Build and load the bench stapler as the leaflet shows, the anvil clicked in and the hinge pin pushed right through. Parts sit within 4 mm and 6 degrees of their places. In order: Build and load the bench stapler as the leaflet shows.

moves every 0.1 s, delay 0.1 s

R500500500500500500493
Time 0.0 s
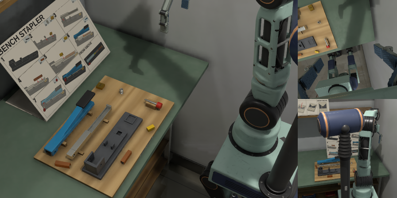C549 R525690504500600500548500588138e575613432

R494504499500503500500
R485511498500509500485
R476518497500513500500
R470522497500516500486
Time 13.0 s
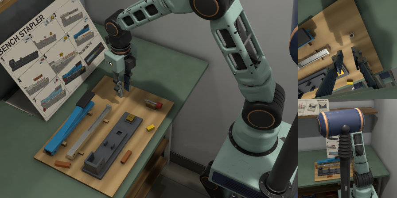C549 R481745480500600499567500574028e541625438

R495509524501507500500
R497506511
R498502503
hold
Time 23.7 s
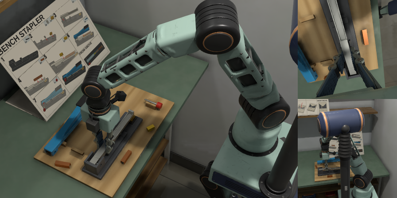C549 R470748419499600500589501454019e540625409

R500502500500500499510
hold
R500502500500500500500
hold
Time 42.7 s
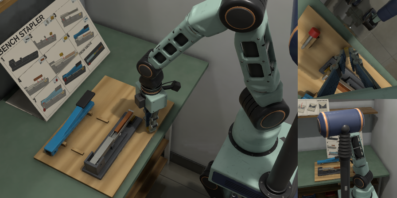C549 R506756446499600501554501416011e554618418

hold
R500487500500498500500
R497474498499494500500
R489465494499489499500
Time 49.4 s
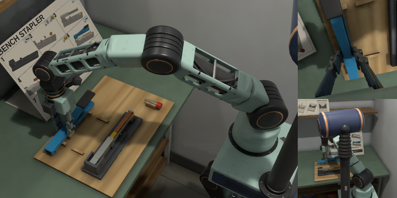C549 R435753439499600500589501454032e512648416

R510466496e515482493
R520463491
R531469487
R539479484
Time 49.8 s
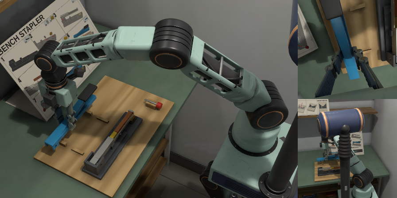C549 R439740437499600500589501454032e519641414

R542490482
R544496481
R544499482
R542501482
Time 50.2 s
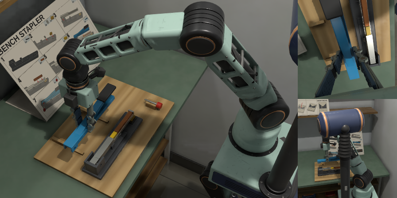C549 R457735430498600500589501454032e535628411

R533504486
R522507491
R511506496
hold
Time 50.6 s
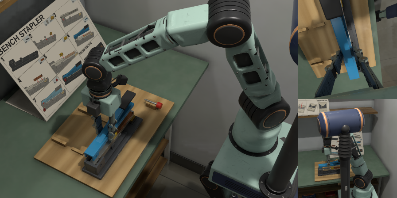C549 R472737424499600500589501454032e546622410

R500499499
hold
R500499500
hold
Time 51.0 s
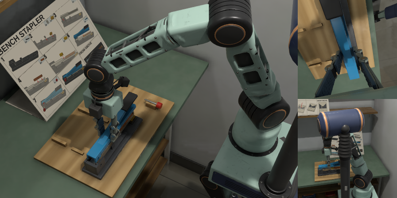C549 R473738424499600500589501454032e546621410

R500500500502500499500
R499501500503500498500
R498502500
R499503500
R501503500501500500500
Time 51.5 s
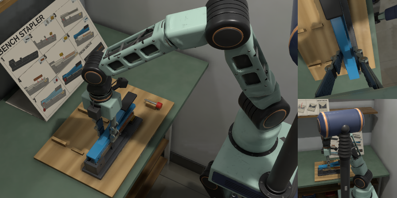C549 R472739424501600502589500454032e545622409

R502503499
hold
R502502499
R502503499
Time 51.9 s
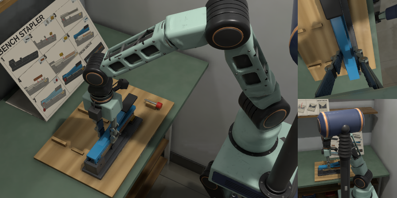C549 R472739424500600502589501454032e545622409

R501504499
R499502500
R498501500501499499500
R498503500
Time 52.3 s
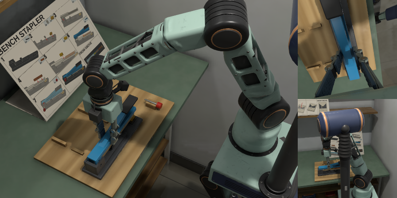C549 R473741423501600502589501454032e544623409

R499508500
R500511500501501500500
R500512499
R500508499500500501500
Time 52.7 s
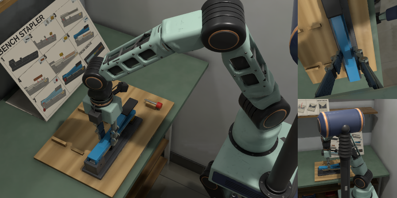C549 R472743424501600503589500454032e543624408

hold
hold
R500503500497500500510
hold
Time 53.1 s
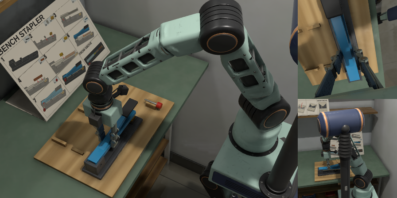C549 R472745423501600504589501454032e542624407

hold
hold
R500500500500500501500
hold
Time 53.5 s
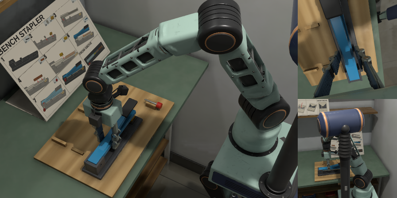C549 R472746423501600502589500454042e541624408

hold
R500499501
hold
hold
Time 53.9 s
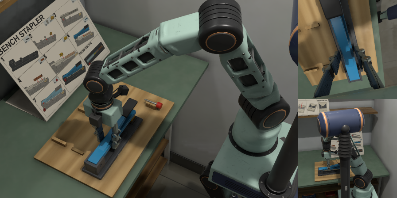C549 R472746423500600502589501454042e542624408

hold
R500488499
R500475500500498500494
R503469503500492500500
R507471507500486500500
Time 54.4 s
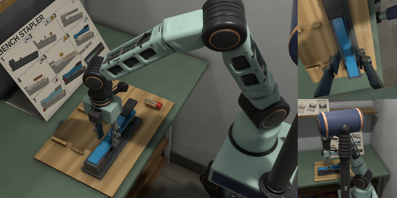C549 R472740423500600502589501455042e545623409

R512478512500483499500
R518486518500482499500
R520493522499481500500
R522496523499481499500
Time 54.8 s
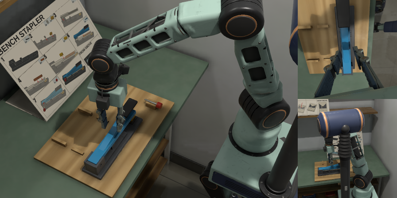C549 R477731429500600502597501477036e553618414

R522498523500481499500
R522500522501481499500
R522500523500481500500
R522500523500481500500
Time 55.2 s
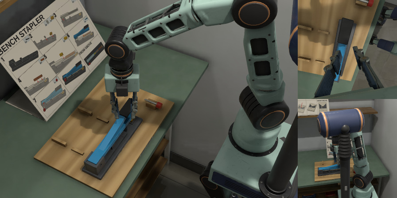C549 R487730439500600502600500507036e561615420

R522500523500481499500
R522500522500481499500
R522500523500481499500
R522500523501481499500
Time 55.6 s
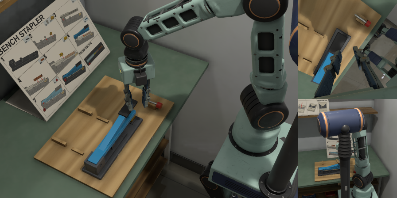C549 R496730449499600501594500535036e567614423

R522502523500481499500
R522504523500481499500
R521508522500481500500
R519512520500481500500
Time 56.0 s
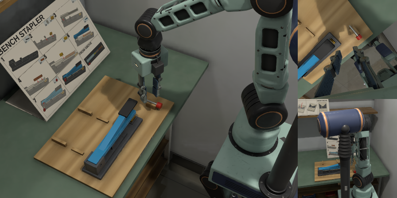C549 R506731459500600500580500561036e572613426

R517518518500481499500
R513523515501482499500
R509527510501482499500
R505525505500485500500
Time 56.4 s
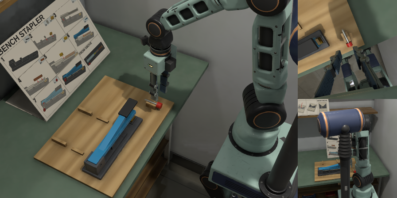C549 R513738467500600500559500581036e569614427

R502516502500491500500
hold
R500500499
hold
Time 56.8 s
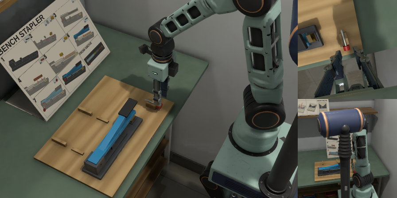C549 R514745469500600500547500588036e563615428

R500501500
R500507500
R501514499e487503499
R500517499
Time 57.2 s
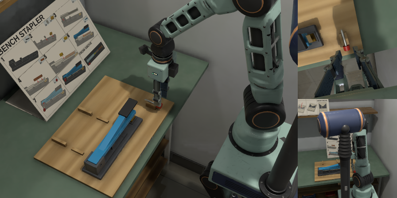C549 R514746469500600500547500588036e562615428

R500516500
R500513501
R500510500
hold
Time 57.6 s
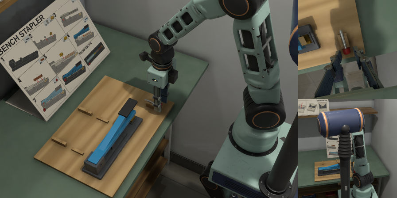C549 R514753469500600500547500588036e556617429

R500501500
hold
R500500500500500500464
hold
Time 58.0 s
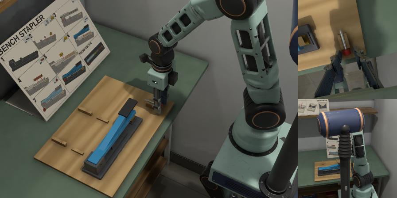C549 R514755468500600500547500588036e555617429

hold
hold
hold
hold
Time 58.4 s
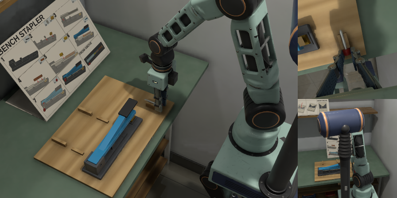C549 R515755468500600500547500588020e555617429

hold
hold
R500489495
R500480487
